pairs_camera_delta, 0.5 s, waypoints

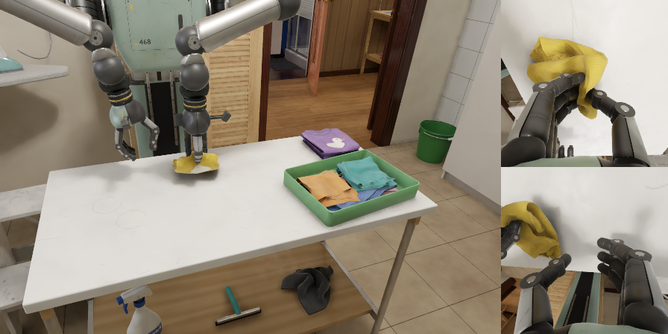R -309 -52 1018, 17 81 55, -93 32 -18, 40, tips 0 -30 145, 23 28 147, 0 28 147, -23 28 147. L -151 -30 1017, -4 86 52, 22 51 -83, 3, tips 0 8 143, 23 -8 145, 0 -12 146, -23 -9 145. Base. Camera 1374, 3 -86 -51

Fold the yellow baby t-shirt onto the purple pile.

R: position x=+0 y=+0 z=+0 grip=-1 thumb thumb_x=+0 thumb_y=+0 thumb_z=+0 middle middle_x=+0 middle_y=+0 middle_z=+0 ring ring_x=+0 ring_y=+0 ring_z=+0 | L: position x=+0 y=-13 z=-1 rotation rx=-0.1 ry=+0.1 rz=+0.0 grip=-3 thumb thumb_x=+0 thumb_y=-7 thumb_z=-3 index index_x=+0 index_y=+2 index_z=-1 middle middle_x=+0 middle_y=+7 middle_z=-2 ring ring_x=+0 ring_y=+0 ring_z=+0 | base forward=+0 left=+0 turn_left=+0.0
